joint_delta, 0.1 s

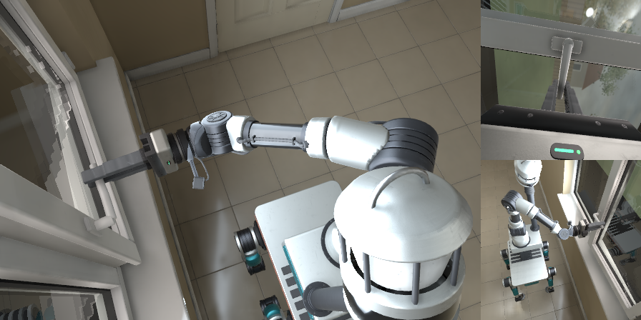R joints 7 9 56 114 112 48 -42, 292 546 1418, -4 100 0, 0 0 100, 17. Torso joints 275. Camera -15 361 2153, 32 -13 -94, -34 -94 2

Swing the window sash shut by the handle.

R460531508477527447464483
